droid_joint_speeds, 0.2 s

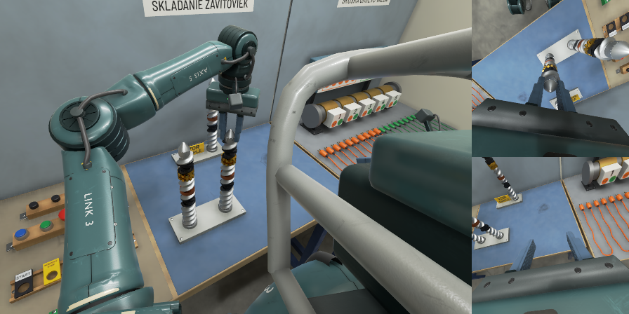R joints 128 89 -112 130 -97 55 24, 450 -293 252, 71 29 -64, 38 -92 0, 62. L joints 112 17 -89 71 -72 105 -142, 502 72 294, -2 1 -100, 32 95 1, 24. Torso joints 317. Base. Camera 3 147 651, 75 -14 -64, -13 -99 7

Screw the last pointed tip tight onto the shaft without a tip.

[0.00, 0.00, 0.00, 0.00, 0.00, 0.00, 0.00, 0.43, 0.00, 0.01, 0.01, 0.01, -0.01, -0.01, -0.03, 0.54, 0.000, 0.000, 0.000, 0.00]
